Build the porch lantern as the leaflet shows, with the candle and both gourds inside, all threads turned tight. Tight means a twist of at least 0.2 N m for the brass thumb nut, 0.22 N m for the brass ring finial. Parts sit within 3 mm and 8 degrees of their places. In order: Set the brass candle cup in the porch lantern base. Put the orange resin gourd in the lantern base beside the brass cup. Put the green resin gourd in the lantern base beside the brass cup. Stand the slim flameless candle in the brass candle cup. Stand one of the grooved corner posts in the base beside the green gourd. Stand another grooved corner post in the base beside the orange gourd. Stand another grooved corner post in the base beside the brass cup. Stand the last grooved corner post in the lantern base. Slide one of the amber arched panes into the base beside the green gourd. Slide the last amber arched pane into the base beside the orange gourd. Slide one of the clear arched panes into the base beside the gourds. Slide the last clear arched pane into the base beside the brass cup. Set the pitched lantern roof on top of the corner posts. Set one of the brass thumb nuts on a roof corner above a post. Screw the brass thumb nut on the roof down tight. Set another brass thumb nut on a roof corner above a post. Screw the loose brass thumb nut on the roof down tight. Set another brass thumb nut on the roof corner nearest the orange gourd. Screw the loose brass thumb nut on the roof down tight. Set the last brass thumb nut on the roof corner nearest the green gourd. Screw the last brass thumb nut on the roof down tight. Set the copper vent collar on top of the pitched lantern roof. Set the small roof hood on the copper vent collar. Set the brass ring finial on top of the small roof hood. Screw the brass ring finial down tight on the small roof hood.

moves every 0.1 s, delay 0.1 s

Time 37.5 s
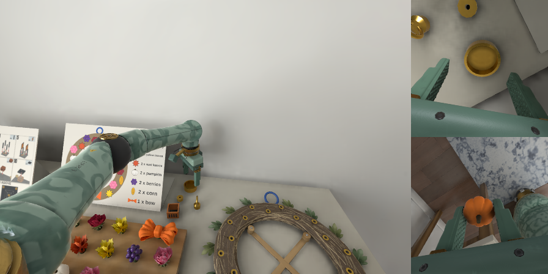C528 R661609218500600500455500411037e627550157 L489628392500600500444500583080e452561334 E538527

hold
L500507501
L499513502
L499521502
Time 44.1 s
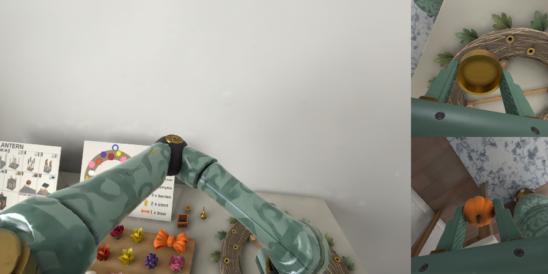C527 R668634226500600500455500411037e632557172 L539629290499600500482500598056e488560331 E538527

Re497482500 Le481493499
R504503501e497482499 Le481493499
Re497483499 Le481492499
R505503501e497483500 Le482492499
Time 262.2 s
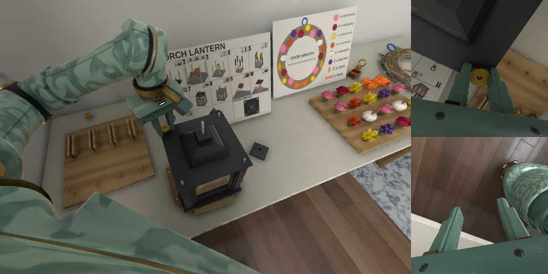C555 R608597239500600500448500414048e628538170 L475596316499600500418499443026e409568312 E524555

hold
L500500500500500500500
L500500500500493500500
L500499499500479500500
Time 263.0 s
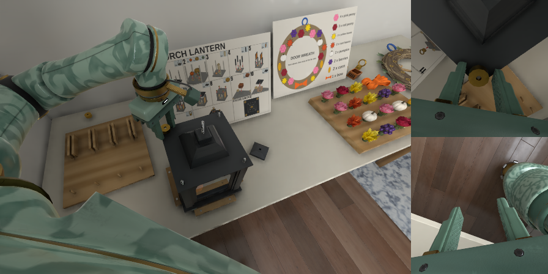C555 R608597239500600500448500414048e628538170 L476596316499600499456499410036e408565312 E524555

L500499500500447500500
L500499500500446500500
L500500500500446501500
L500500500500446501500
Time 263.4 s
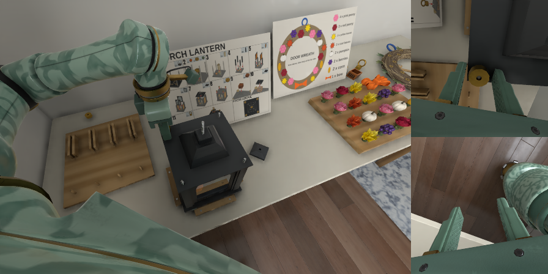C555 R608598239500600500448500414048e628538170 L476596316500600499532499405036e406560313 E524555

L500499500500446500500e497491501
L500499500500447500500
L499500499500447501500
L500499499500447501500
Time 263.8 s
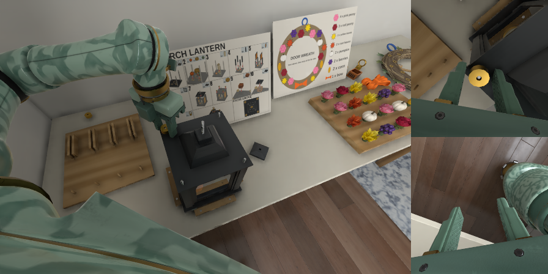C555 R608597239500600500448500414048e628538170 L476596316501600500585499447036e405555314 E524555

L500499500500446501500
L500499500500446500500
L499500500500446500500
L499500500499447501500
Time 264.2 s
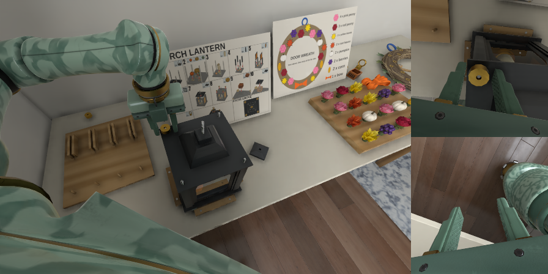C555 R608597239500600500448500414048e628538170 L476596316501600501595499531036e404550315 E524555

L500500500499446501500
L500499500500446501500
L500499499500446500500
L500499499500446500500
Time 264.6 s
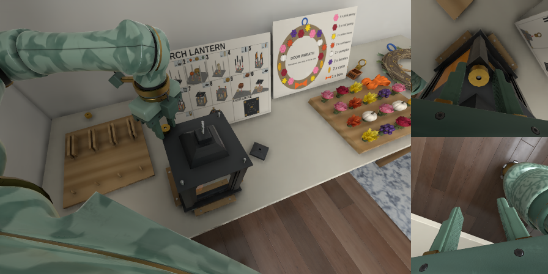C555 R608597239500600500448500414048e628538170 L476596316500600501545500589036e404546315 E524555

L500500500500446501500
L500500500499446501500
L500500500499447500500
L499499499500447500500e498496499
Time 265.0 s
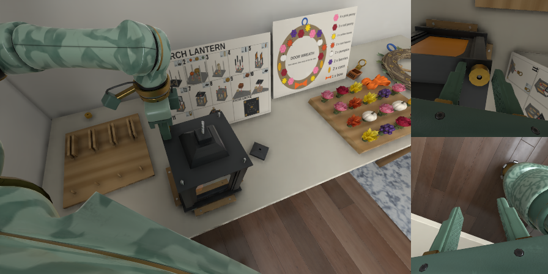C555 R608597239500600500448500414048e628538170 L476596316500600500469500595036e404543316 E524555

L499499499500446501500
L500500499500446501500
L500500500500452500500
L500499500500464500500
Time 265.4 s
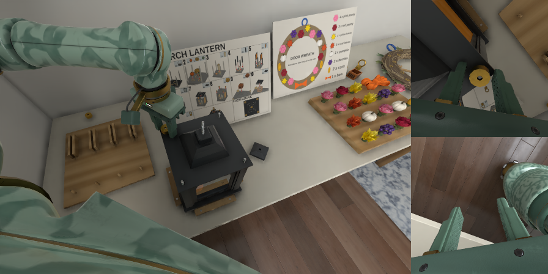C555 R608598240500600500448500414048e628538170 L476596316499600500412499547036e404541316 E524555

L500499500500478500500
L500500500500490500500
L500500500
hold
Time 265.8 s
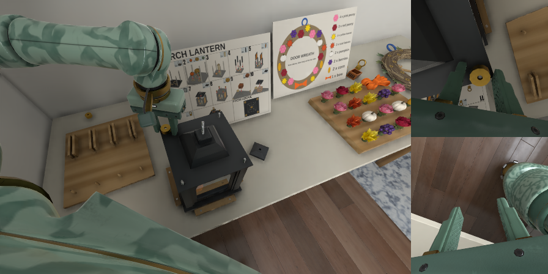C555 R608598240500600500448500414048e628538170 L476596316500600500402500520036e404539316 E524555

hold
L500499500500501500476
hold
L499499500500500500500
hold
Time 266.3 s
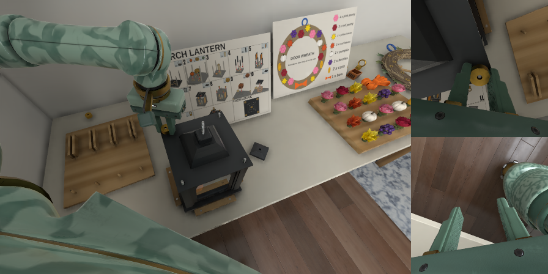C555 R608598240500600500448500414048e628538170 L476596316499600500402499521023e404539316 E524555

L500499500500507500500
L500499500500520500500
L500499500500534499500
L500499500500544499500
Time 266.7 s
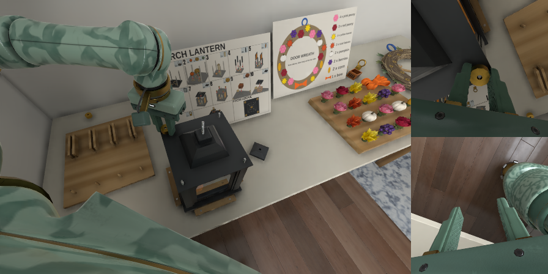C555 R608598240500600500448500414048e628538170 L476596316499600500408499539023e404540316 E524555

L500499500500549499500
L500499500500551499500
L500499500500551499500
L500499500500552499500
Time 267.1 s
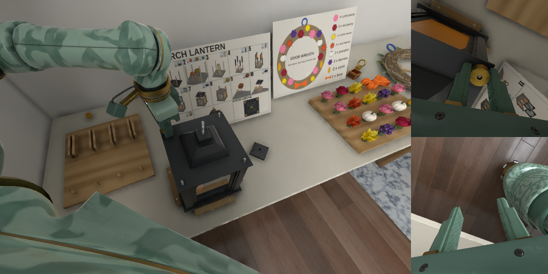C555 R608598240500600500448500414048e628538170 L476596316499600501447499585023e404542316 E524555

L500499500500552499500
L500499500500551499500
L500499500500551499500
L500499500500551499500
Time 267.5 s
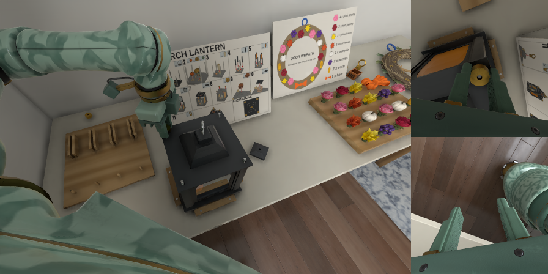C555 R608598240500600500448500414048e628538170 L476596316499600501528500596023e404545316 E524555

L500499500500551499500
L500499500500551499500
L500499500500551499500
L500499500500552498500
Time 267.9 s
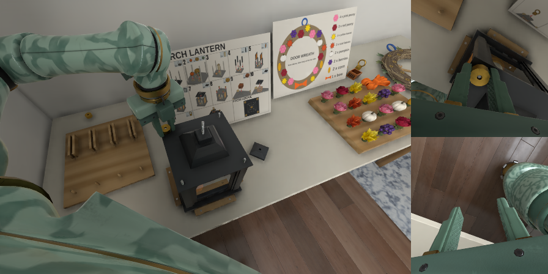C555 R608598240500600500448500414048e628538170 L476596316499600500585500552023e404548315 E524555

L500499500500548498500e499513497
L500499500500541499500
L500499500500532499500
L500499500500524499500
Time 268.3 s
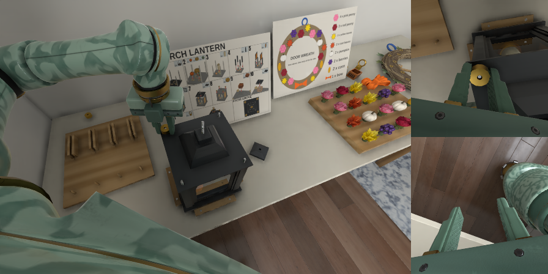C555 R608598239500600500448500414048e628538170 L476596316500600500600500490023e405552315 E524555

L500499500500520499500
L500499500500519499500
L500499500500519499500
L500499500500518499500
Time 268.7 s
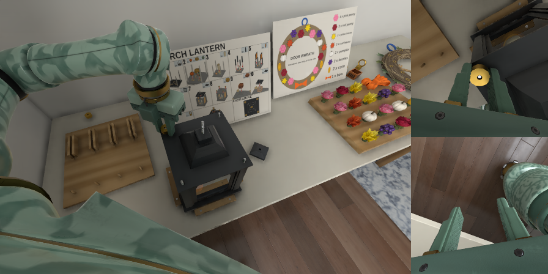C555 R608598239500600500448500414048e628538170 L476596316499600500592501461023e405554314 E524555

L500499500500518499500
L500499500499519498500
L500499500499519498500
L500499500500519499500
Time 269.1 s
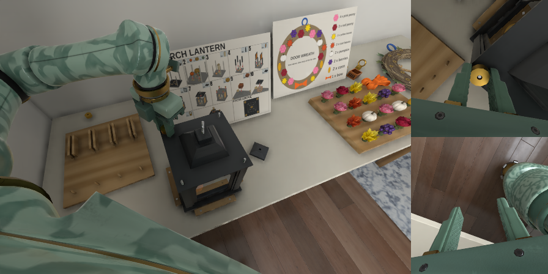C555 R608598239500600500448500414048e628538170 L476596316500600500581500441023e405555314 E524555

L500499500500516499500
L501499500500511499500
L501499500500508499500
L500499500500507499500
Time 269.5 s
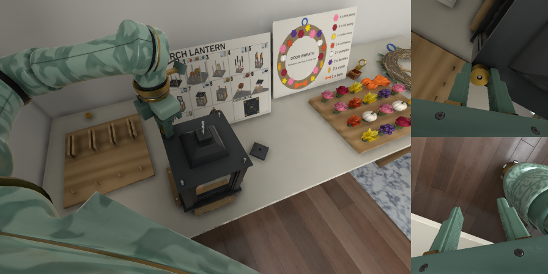C555 R608598239500600500448500414048e628538170 L476596316500600500565500424023e405556314 E524555

L500499500500507499500
L500499500500507499500
L500499500500507499500
L500500500500500500500
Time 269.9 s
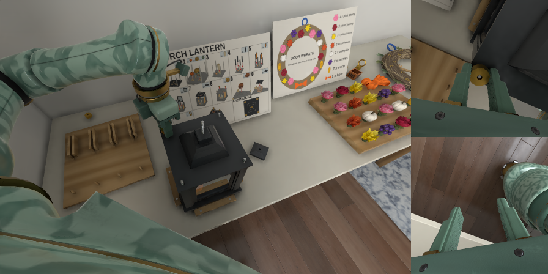C555 R608598239500600500448500414048e628538170 L476596316500600500558500419023e405557314 E524555

L500500500500497500500
hold
hold
hold
L500500500500499500517
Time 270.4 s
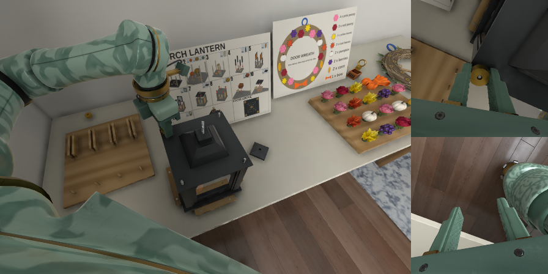C555 R608598239500600500448500414048e628538170 L476596316500600500559500419023e405557314 E524555

hold
hold
hold
L499499499
L499493499
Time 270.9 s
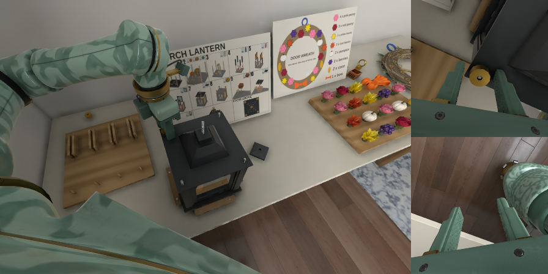C555 R608598239500600500448500414048e628538170 L476596316500600500559500419040e405557314 E524555

L500486500
L500483501500498500500
L498484503500495500504
L496488506500491500500
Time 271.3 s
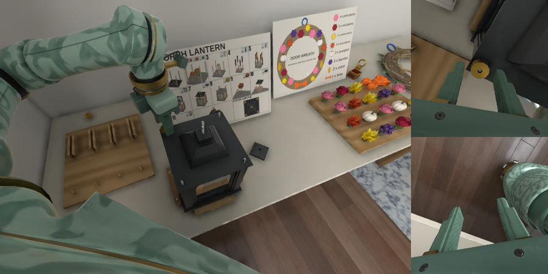C555 R608598239500600500448500414048e628538170 L475591316500600500561500421040e405554315 E524555

L495493509500487500500
L494496511500484500500
L494498512501482500500
L493498512501481500500
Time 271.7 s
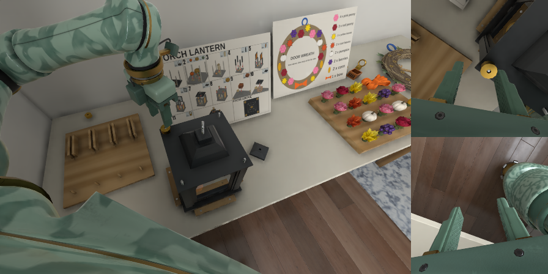C555 R608598239500600500448500414048e628538170 L473588320500600500575500434044e403550314 E524555

L493497513501481500504
L493497513501481500500
L493498513501481500500
L493498513501481500500
